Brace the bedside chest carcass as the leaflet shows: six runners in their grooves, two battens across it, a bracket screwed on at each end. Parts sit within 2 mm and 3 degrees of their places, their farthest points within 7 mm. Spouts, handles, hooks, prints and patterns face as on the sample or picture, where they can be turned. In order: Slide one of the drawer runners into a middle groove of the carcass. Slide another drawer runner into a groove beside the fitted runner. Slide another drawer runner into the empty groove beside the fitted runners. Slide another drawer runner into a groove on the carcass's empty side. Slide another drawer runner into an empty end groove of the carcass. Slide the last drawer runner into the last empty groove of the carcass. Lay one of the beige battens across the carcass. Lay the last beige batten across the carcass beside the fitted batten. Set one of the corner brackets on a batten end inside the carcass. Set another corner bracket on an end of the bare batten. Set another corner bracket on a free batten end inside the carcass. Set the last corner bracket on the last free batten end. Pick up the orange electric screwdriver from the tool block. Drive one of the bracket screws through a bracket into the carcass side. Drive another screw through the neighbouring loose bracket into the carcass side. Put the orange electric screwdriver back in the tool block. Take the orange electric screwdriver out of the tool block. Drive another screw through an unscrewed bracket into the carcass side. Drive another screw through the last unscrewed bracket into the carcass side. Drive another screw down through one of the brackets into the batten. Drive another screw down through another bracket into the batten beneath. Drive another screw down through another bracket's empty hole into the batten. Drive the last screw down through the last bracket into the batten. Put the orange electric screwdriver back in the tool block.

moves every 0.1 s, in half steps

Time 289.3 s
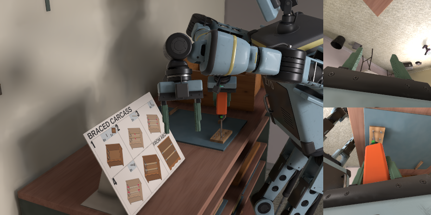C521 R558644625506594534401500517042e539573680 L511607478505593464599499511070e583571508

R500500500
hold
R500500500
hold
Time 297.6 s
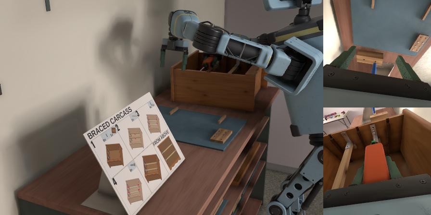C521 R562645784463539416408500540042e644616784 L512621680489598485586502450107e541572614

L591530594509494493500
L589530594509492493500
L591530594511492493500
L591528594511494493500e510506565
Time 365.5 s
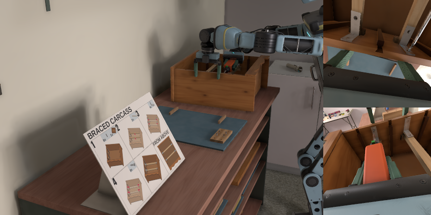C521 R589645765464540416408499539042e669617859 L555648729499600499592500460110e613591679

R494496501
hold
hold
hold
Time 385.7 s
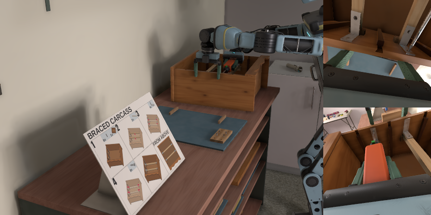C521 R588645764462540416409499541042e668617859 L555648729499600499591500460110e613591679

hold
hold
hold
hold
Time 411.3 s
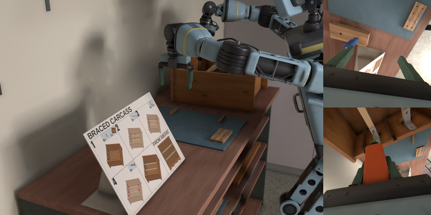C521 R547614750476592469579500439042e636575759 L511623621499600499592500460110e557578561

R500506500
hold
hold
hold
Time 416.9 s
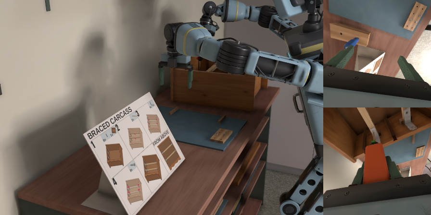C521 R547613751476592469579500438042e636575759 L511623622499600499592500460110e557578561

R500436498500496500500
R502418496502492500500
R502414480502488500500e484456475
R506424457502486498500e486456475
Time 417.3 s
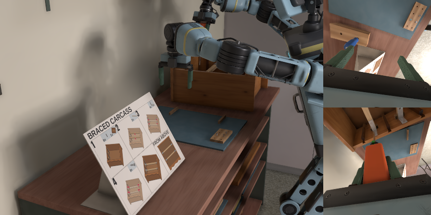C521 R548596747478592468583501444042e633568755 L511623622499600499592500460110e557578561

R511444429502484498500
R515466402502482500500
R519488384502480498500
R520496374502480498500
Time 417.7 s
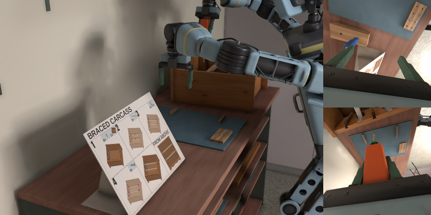C521 R551590725484593468590501456042e633563753 L511623622499600499592500460110e557578561

R520498370502482498500
R520500368500482498500e486476479
R520504370500480500500
R520512374500482500500
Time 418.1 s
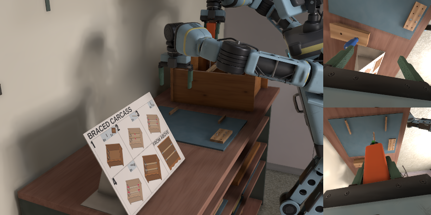C521 R556590697488594467595501469042e630558748 L511623621499600499592500460110e557578561

R519528380500482498500
R517544386500480498500
R518562392500482498500
R516576396498482498500e455504470
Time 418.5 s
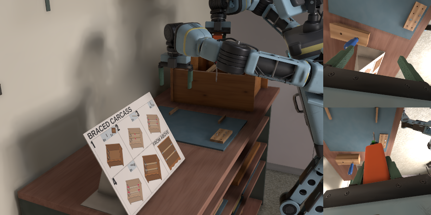C521 R560602672494594467599500483042e621556742 L511623621499600499592500460110e557578561

R517582400498480500500e450506465
R517584400498482500500e444508455
R515584400498482498500
R515584402498482498500
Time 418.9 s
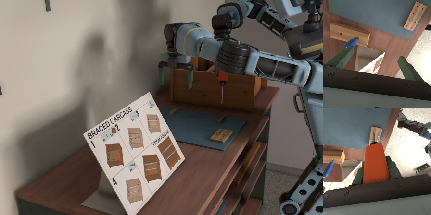C521 R563620650500594466600499498042e609558733 L511623621499600499592500460110e557578561

R514584410500484500500
R513580422500486500500
R509566443498490500500
R505550463498494500500
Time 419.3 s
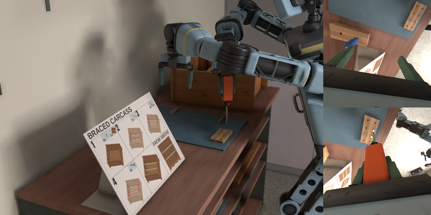C521 R566636635504594466600499507042e598563721 L511623621499600499592500460110e557578561

R500532484
R500516496
hold
R500500500
R500500500
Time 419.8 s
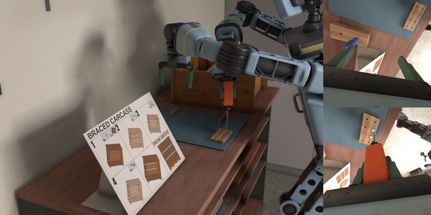C521 R566640634504594466600499508042e596565719 L511623622499600499592500460110e557578561

hold
hold
hold
R504500500500498502500
R508502499501498506500
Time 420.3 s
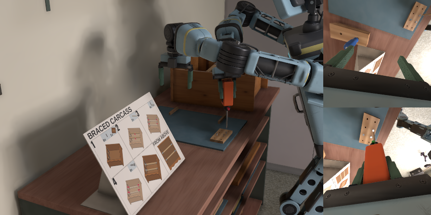C521 R566640634503594466600499508042e596565719 L511623621499600499592500460110e557578561

R514504499501500510500
R518506500503502514500
R520508498504502516500
R520508496503500514500
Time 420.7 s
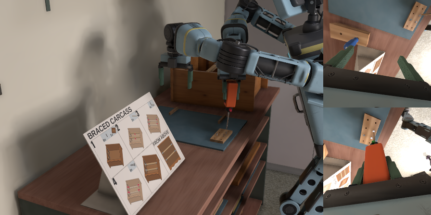C521 R570642633494594467599509508042e598559717 L511623621499600499592500460110e557578561

R514508497501498510500
R508506499
R504502500500500502500
hold
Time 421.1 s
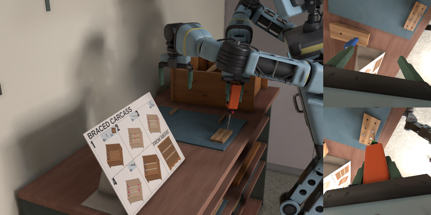C521 R572643633489594468599514508042e599557716 L511623622499600499592500460110e557578561

R500498500
hold
hold
R500502500
R500504498
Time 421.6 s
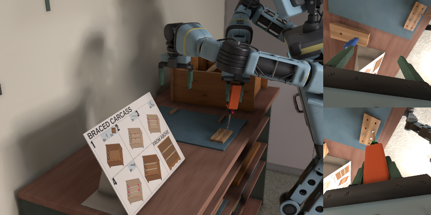C521 R572644633489594468599514508042e599557716 L511623622499600499592500460110e557578561

R500504498
hold
R500500500
R500500500
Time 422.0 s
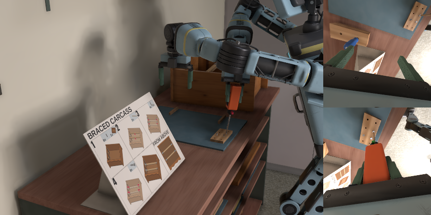C521 R571644632489594468599515508042e598557715 L511623621499600499592500460110e557578561

R500500500
R500502500
hold
hold
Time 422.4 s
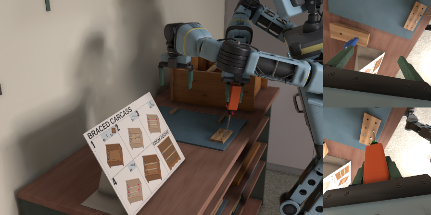C521 R571644632489594468599515508042e598557715 L511623621499600499592500460110e557578561

hold
hold
R500504500
hold
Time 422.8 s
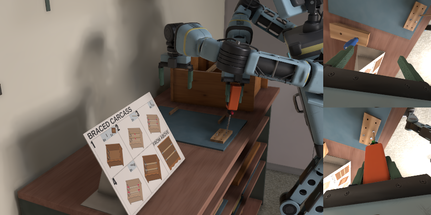C521 R571644632489594468599515508042e598557715 L511623621499600499592500460110e557578561

hold
hold
hold
hold
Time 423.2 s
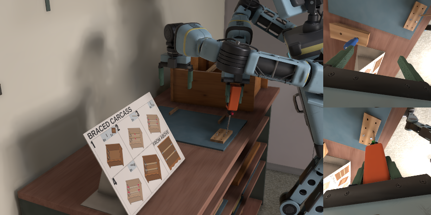C521 R571645632489594468599514508042e598557715 L511623621499600499592500460110e557578561

hold
hold
hold
R500496500
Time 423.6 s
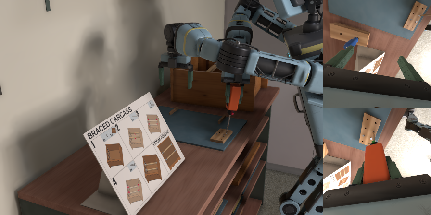C521 R572645632489594468599514508042e598557715 L511623621499600499592500460110e557578561

R500490500
R502478500
R504468498
R504464498
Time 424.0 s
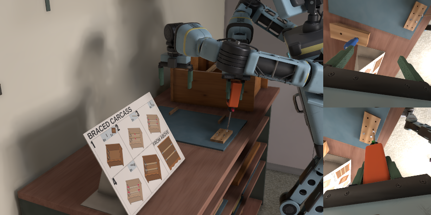C521 R572640632489594468599514508042e599556716 L511623621499600499592500460110e557578561

R500466500
R498478500
R500492500
hold
hold
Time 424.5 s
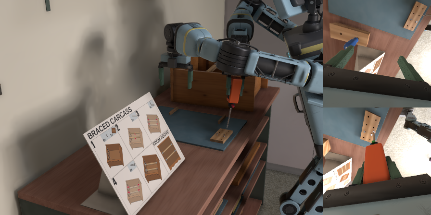C521 R572637632489594468599514508042e601555717 L511623621499600499592500460110e557578561

R501488512500502500500
R500476526500506500500
R500456546500512498500
R502440566498514498500
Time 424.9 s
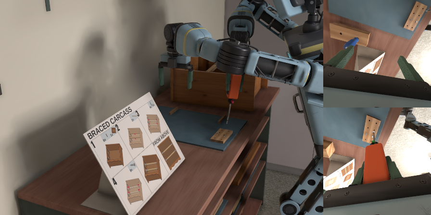C521 R572631638488594468599514503042e605553722 L511623621499600499592500460110e557578561

R504424582498518496500
R505416594498522496500e581490575
R503412598498522496500e587494570
R503412598498522496500e582502562
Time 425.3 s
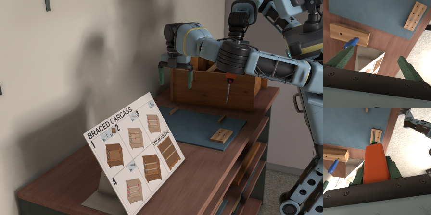C521 R573614657485594468599511488042e622551739 L511623622499600499592500460110e557578561

R503416600498522496500e574516559
R502420602498522498500e564530556
R502438608498522496500e553548555
R503456616498522496500e549556552
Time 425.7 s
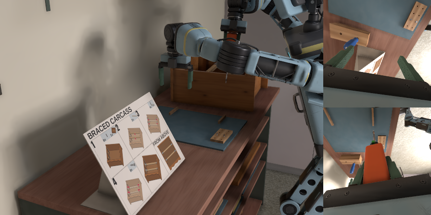C521 R574597680482593468595508471042e637558752 L511623621499600499592500460110e557578561

R504476624496522496500e551564549
R504488630496522496500e556560543
R505498632498522496500
R504498630498524498500
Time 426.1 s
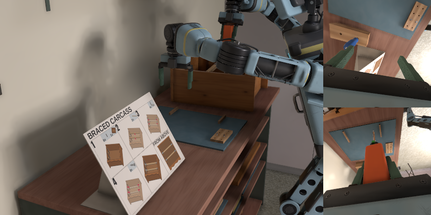C521 R575594708479593468590505456042e649571761 L511623622499600499592500460110e557578561

R504504626498524496500
R503514618498522496500
R503532596498520496500
R502548568498516498500
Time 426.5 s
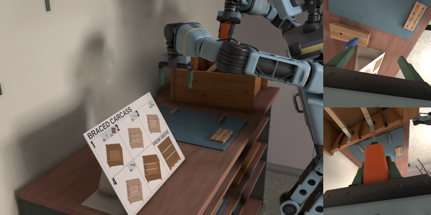C521 R576597732476592469581501442042e657580765 L511623622499600499592500460110e557578561

R500554538498512498500
R500550516
R500534504500502500500
R500518500
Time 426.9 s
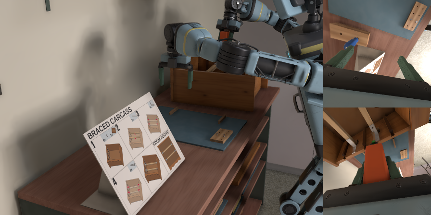C521 R576608738475592469578500437042e661585766 L511623622499600499592500460110e557578561

R500506500
hold
hold
R502502502
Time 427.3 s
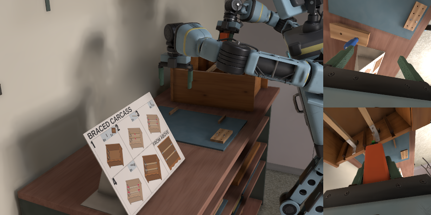C521 R576609738475592470578500437042e661586766 L511623622499600499592500460110e557578561

R502506504
R502510504
R502510502
R502508502
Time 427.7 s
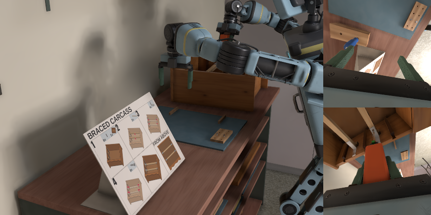C521 R576612738475592469578500437042e662587767 L511623622499600499592500460110e557578561

R502506502
hold
R500500500
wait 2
R500500500
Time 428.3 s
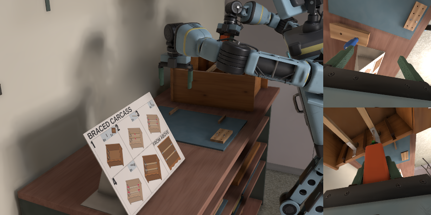C521 R577613739475592469578500437042e662588767 L511623622499600499592500460110e557578561

R498502498
R498504498
R498504498
R500504498
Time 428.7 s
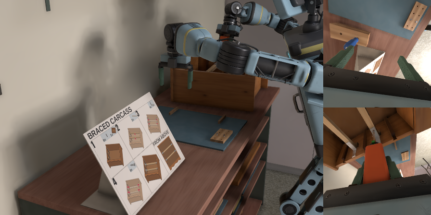C521 R576614738475592469578500437042e662588767 L511623622499600499592500460110e557578561

R500504498
hold
hold
hold
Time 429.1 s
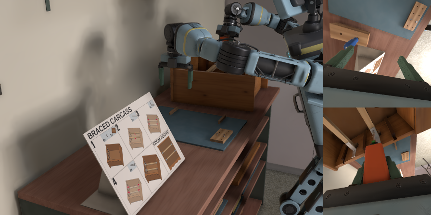C521 R576614738475592470578500437042e662588767 L511623621499600499592500460110e557578561

R500500500
hold
hold
hold
